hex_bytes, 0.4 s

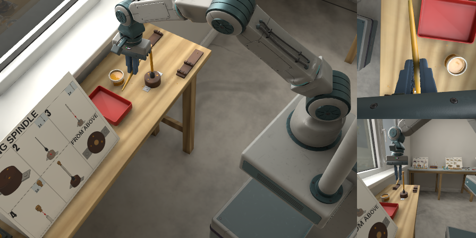R -159 1101 938, -5 99 -13, -94 0 34, 9. Base. Camera 1276, -1 83 56, 100 1 0

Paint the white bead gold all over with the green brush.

7FA8287EF7D880D87FFFF800800800
